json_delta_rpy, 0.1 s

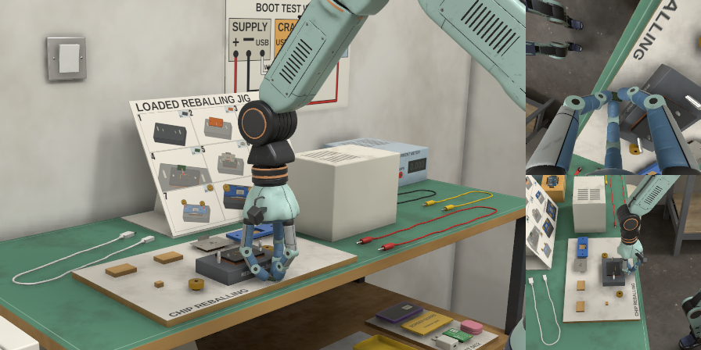R 468 -58 28, -8 2 -100, 95 -31 -8, 9, tips 0 -11 146, 14 8 147, -10 5 146. Camera -38 959 445, 45 -87 -22, -88 -47 2

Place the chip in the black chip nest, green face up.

{"arm": {"grip": 0.04, "thumb": {"thumb_x": 0.0, "thumb_y": 1.4, "thumb_z": -0.5}, "index": {"index_x": 0.3, "index_y": 0.3, "index_z": -1.1}, "middle": {"middle_x": 1.9, "middle_y": -0.7, "middle_z": -0.5}}}
